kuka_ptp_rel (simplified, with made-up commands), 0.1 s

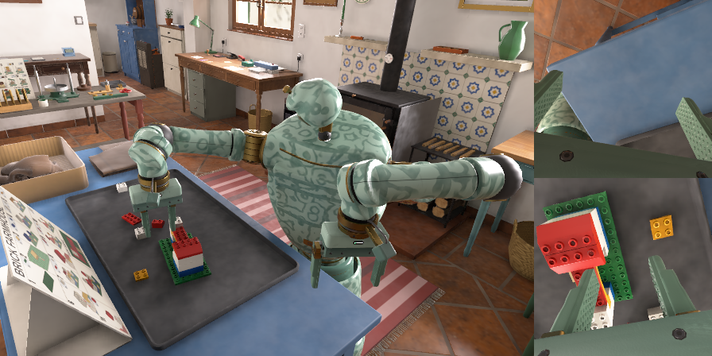R joints 124 47 -85 93 149 -131 41, 578 -265 140, 0 0 -100, 81 -58 0, 49. L joints 148 36 -112 92 -96 110 -133, 567 196 183, 1 0 -100, 53 -85 1, 110. Torso joints 132. Base. Camera 1105 281 664, -80 -39 -46, -46 89 4

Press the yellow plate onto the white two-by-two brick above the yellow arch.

R: PTP_REL {A1 -1.41, A2 0.12, A3 0.62, A4 -1.36, A5 -1.56, A6 0.31, A7 -1.87}
